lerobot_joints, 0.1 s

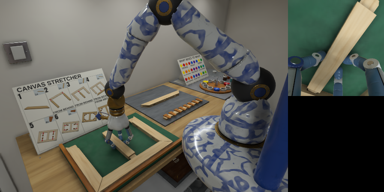R joints -41 44 -8 108 10 29 116, 432 246 832, 1 -1 -100, 0 -100 1, 31, tips 0 -31 147, 16 13 144, -12 14 143. Torso joints 571. Base. Camera -91 556 1325, 69 -59 -42, -66 -75 -2
{"j1.pos": -40.7, "j2.pos": 43.8, "j3.pos": -8.3, "j4.pos": 108.1, "j5.pos": 10.1, "j6.pos": 28.6, "j7.pos": 115.7, "grip.pos": 22, "thumb_x.pos": 0.0, "thumb_y.pos": -31.4, "thumb_z.pos": 146.7, "index_x.pos": 15.9, "index_y.pos": 13.4, "index_z.pos": 144.0, "middle_x.pos": -12.5, "middle_y.pos": 13.5, "middle_z.pos": 143.2, "t1.pos": 571.2, "forward.pos": 0.0, "left.pos": 0.0, "turn_left.pos": 0.0}

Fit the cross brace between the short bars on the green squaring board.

{"j1.pos": -41.2, "j2.pos": 43.2, "j3.pos": -8.3, "j4.pos": 109.3, "j5.pos": 10.2, "j6.pos": 28.2, "j7.pos": 115.9, "grip.pos": 11, "thumb_x.pos": 0.0, "thumb_y.pos": -18.2, "thumb_z.pos": 142.3, "index_x.pos": 12.1, "index_y.pos": 5.6, "index_z.pos": 141.4, "middle_x.pos": -12.2, "middle_y.pos": 7.4, "middle_z.pos": 142.1, "t1.pos": 571.2, "forward.pos": -0.1, "left.pos": 0.1, "turn_left.pos": 0.0}
